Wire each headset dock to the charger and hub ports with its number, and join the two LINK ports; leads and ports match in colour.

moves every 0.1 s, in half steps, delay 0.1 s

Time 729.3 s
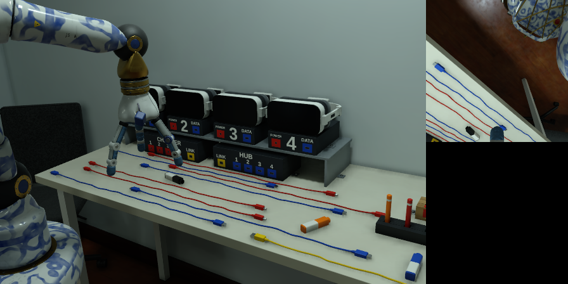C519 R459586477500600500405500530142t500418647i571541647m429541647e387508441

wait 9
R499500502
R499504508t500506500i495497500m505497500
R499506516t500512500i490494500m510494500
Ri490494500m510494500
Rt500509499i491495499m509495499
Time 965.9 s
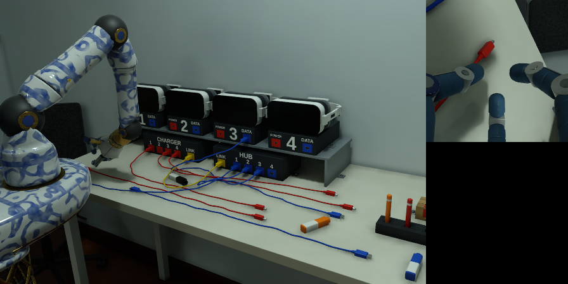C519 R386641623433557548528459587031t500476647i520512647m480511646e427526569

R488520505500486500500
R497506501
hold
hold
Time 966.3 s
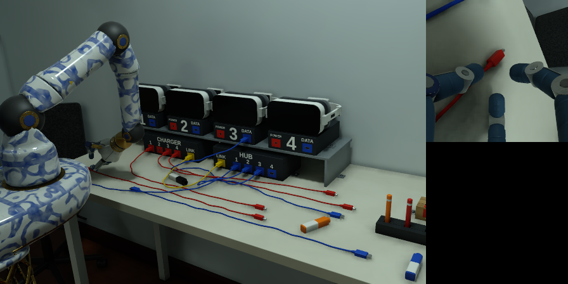C519 R385643623430557544522459588031t500476647i520512647m480511646e427529572

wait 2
R474502517500496500500
R448508531500490500500
R450518530
R464522520500496500500
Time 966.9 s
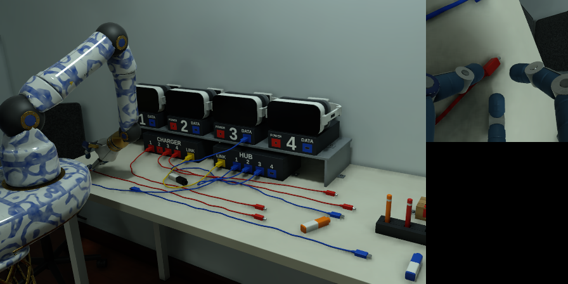C519 R377645627428557541518459589031t500476647i520512647m480511646e424532577

R484514510
R495504503
hold
hold
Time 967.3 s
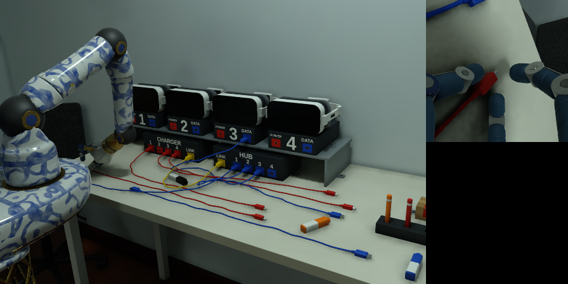C519 R374647629428557540518459589031t500476647i520512647m480511646e423534578

R500500500
R500504500
R500506500
R500508500
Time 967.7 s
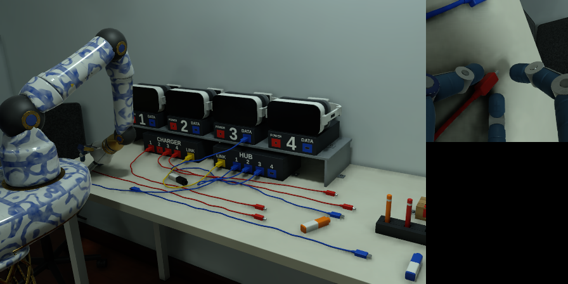C519 R374648629428557540518459589031t500476647i520512647m480511646e424535578

R500508500
R500500500
hold
hold
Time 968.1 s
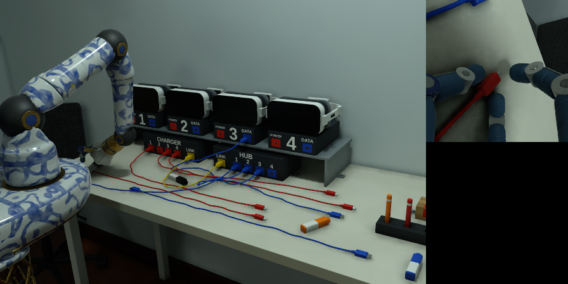C519 R374649629428557540518459589030t500477646i520512647m480511646e424535579

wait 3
R500502500i499499500
R500506500t500506500i494497500m505497500
R502510501t500511500i490494500m510495500
R502510501t500504498i494496497m506496497
R500508500t500509496i486492492m513491493
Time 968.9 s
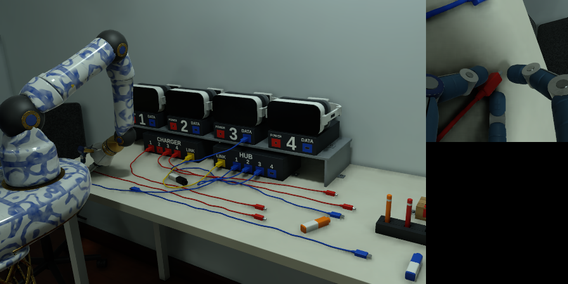C519 R374650629428557540518459589016t500486646i514508647m486509646e424536579

Rt500512493i482490488m517488489
Rt500512495i485491491m516489491
Ri492495496m513489492
R500502500
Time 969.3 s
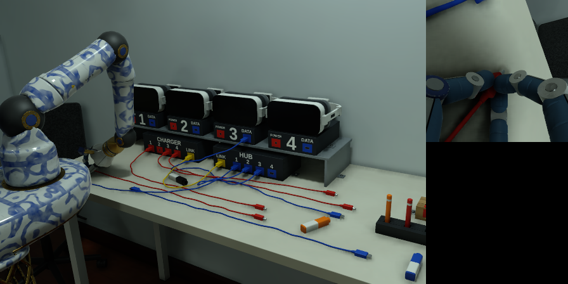C519 R374650629428557540518459589004t500488644i504502640m490509645e424536579

Rm513488491
hold
hold
R502476501499502497500
R504450501500508500500
